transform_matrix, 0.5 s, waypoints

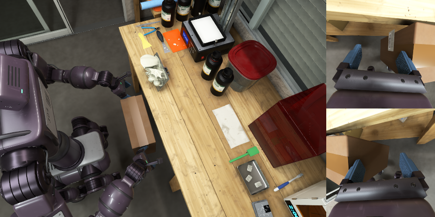R 470 -214 775, 50 41 -76, 18 -91 -37, 88. L 483 189 783, 57 -23 -79, -19 -97 15, 87. Camera 415 -428 1898, 18 36 -91, 93 -36 5
right matrix: 0.845 0.180 0.504 0.470 -0.050 -0.911 0.410 -0.214 0.533 -0.372 -0.760 0.775; gripper: 0.088
left matrix: 0.801 -0.188 0.569 0.483 -0.062 -0.970 -0.233 0.189 0.596 0.151 -0.789 0.783; gripper: 0.087

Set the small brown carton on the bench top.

right matrix: 0.849 0.192 0.492 0.468 -0.044 -0.902 0.429 -0.198 0.527 -0.386 -0.757 0.778; gripper: 0.094
left matrix: 0.802 -0.210 0.559 0.480 -0.060 -0.960 -0.275 0.172 0.594 0.187 -0.782 0.787; gripper: 0.094
